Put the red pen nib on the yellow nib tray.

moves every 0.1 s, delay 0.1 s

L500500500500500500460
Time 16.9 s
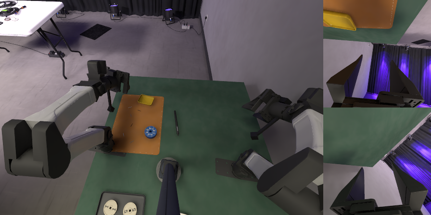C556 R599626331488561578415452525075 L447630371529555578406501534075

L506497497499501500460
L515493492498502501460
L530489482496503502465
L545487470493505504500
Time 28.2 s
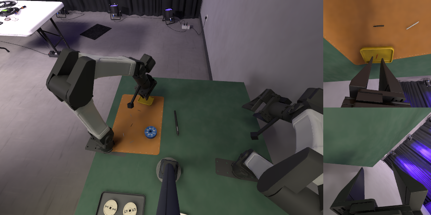C556 R599626331488561578415452524075 L475648362520595524416504554022

L477441469506501495500
L473447462504501496500
L474464464501501498500
L478482468
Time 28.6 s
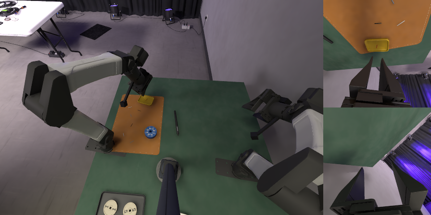C556 R599626331488561578415452525075 L471632358526591533416504555022

hold
hold
L492506487495501502500
L494505490
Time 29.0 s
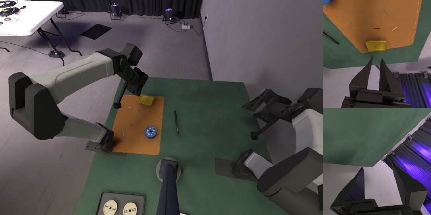C556 R599626331488561578415452524075 L468628353526591532417504555022

hold
hold
hold
L496502494
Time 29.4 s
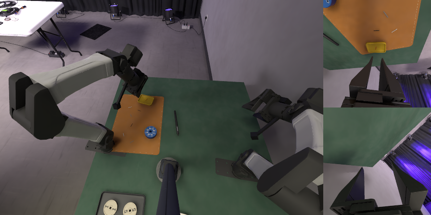C556 R599626331488561578415452524075 L468629352525592531417504555022

hold
hold
hold
hold
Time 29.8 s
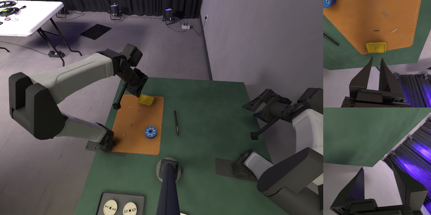C556 R599626331488561578415452524075 L468629352525592531417504555022

hold
hold
hold
hold
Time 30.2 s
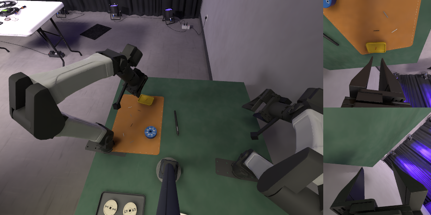C556 R599626331488561578415452524075 L468629352525592531417504555022

done
